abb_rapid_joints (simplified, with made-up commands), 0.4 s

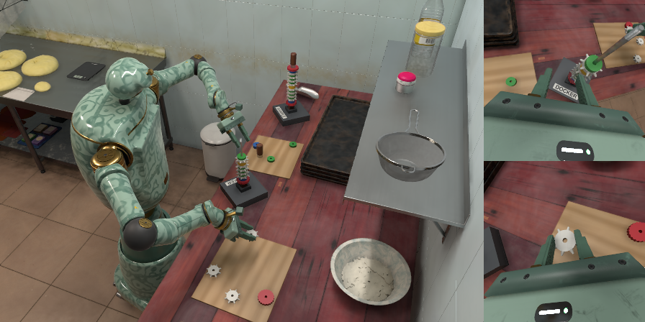R joints 97 61 -122 119 34 -47 -87, 521 -256 928, 69 19 -70, 26 -96 -1, 37. L joints 88 62 -91 132 70 -58 -123, 466 147 1032, 53 -46 -71, -64 -77 1, 47. Torso joints 347. Base. Camera 614 -1205 2120, -9 75 -66, 100 8 -4
T_ROB_R: MoveAbsJ [97.0,61.3,-122.0,118.7,33.7,-46.7,-86.9], v10, fine, tool0;
T_ROB_R: g_MoveTo 37.4;
T_ROB_L: MoveAbsJ [88.1,61.7,-90.5,131.9,70.3,-58.1,-122.9], v10, fine, tool0;
T_ROB_L: g_MoveTo 46.5;
Set_torso [347.4];
Set_base [0.0,0.0,0.0];

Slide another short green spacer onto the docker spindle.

T_ROB_R: MoveAbsJ [105.8,53.9,-119.2,129.3,47.9,-64.1,-76.1], v300, fine, tool0;
T_ROB_R: g_MoveTo 34.4;
T_ROB_L: MoveAbsJ [84.8,66.0,-91.1,120.9,69.1,-50.0,-131.2], v300, fine, tool0;
Set_torso [346.1];
Set_base [0.1,-0.2,0.0];
